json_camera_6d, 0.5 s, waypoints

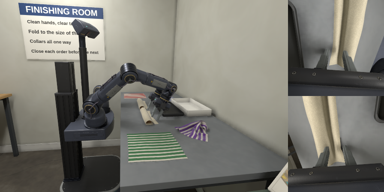R 78 140 1051, -44 89 14, 89 40 23, 34. L 54 103 1205, -43 89 14, -89 -40 -22, 34. Base. Camera 401, 1 -97 -22
{"right": {"position": [0.078, 0.140, 1.051], "rotation": [-0.144, -0.222, 0.964, 0.886, 0.405, 0.225], "gripper": 0.034}, "left": {"position": [0.054, 0.103, 1.205], "rotation": [0.144, 0.219, -0.965, -0.890, -0.397, -0.223], "gripper": 0.034}, "base": [0.000, 0.000, 0.000]}

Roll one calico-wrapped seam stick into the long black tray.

{"right": {"position": [0.071, 0.129, 1.047], "rotation": [-0.144, -0.222, 0.964, 0.917, 0.336, 0.214], "gripper": 0.041}, "left": {"position": [0.047, 0.092, 1.202], "rotation": [0.144, 0.221, -0.965, -0.919, -0.331, -0.213], "gripper": 0.042}, "base": [0.000, 0.000, 0.000]}
